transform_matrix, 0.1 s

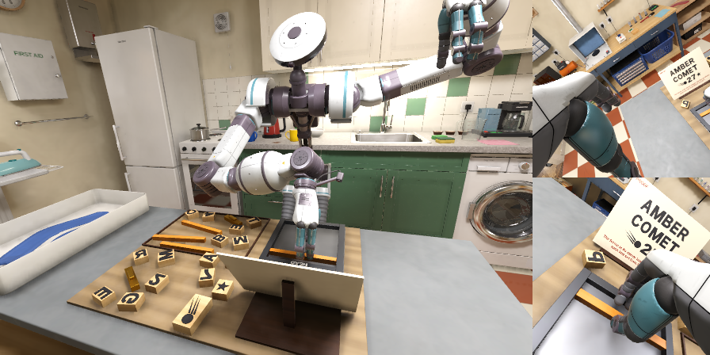R 690 136 868, 5 -1 -100, 100 3 5, 19, tips 21 39 153, 29 77 155, 6 79 155. L 535 450 1346, 0 0 -100, -100 0 0, 119, tips 21 14 152, 30 -130 154, 6 -130 154. Base. Camera 1287 231 1288, -90 -31 -32, -31 95 -5
right matrix: -0.028 0.999 0.047 0.690 1.000 0.029 -0.007 0.136 -0.008 0.046 -0.999 0.868; gripper: 0.019; thumb: 0.021 0.039 0.153; index: 0.029 0.077 0.155; middle: 0.006 0.079 0.155
left matrix: 0.000 -1.000 -0.003 0.535 -1.000 0.000 0.001 0.450 -0.001 0.003 -1.000 1.346; gripper: 0.119; thumb: 0.021 0.014 0.152; index: 0.030 -0.130 0.154; middle: 0.006 -0.130 0.154
base: 0.000 0.000 0.000

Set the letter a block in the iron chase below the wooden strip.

right matrix: -0.081 0.996 0.038 0.691 0.997 0.081 -0.003 0.131 -0.006 0.038 -0.999 0.890; gripper: 0.028; thumb: 0.021 0.033 0.154; index: 0.029 0.083 0.155; middle: 0.006 0.084 0.155
